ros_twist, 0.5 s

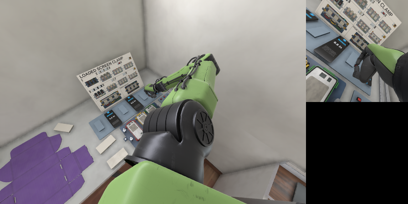R 321 -601 65, 5 -8 -100, 94 -33 7, 0, tips 17 35 106, 19 55 108, 6 44 65, -10 42 58. Base. Head -68 53. Camera 78 -70 747, 23 -56 -79, -93 -37 0

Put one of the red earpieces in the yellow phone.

twist: {linear: {x: 0.023, y: 0.226, z: 0.012}, angular: {x: 0.05, y: -0.03, z: -0.12}}
gripper: {position: 0.000}
thumb: {thumb_x: 0.000, thumb_y: 0.000, thumb_z: 0.000}
index: {index_x: 0.000, index_y: 0.000, index_z: 0.000}
middle: {middle_x: 0.000, middle_y: 0.000, middle_z: 0.000}
ring: {ring_x: 0.000, ring_y: 0.000, ring_z: 0.000}
cmd_vel: {linear: {x: 0.000, y: 0.000}, angular: {z: 0.000}}
head: {pan: 0.00, tilt: 0.00}
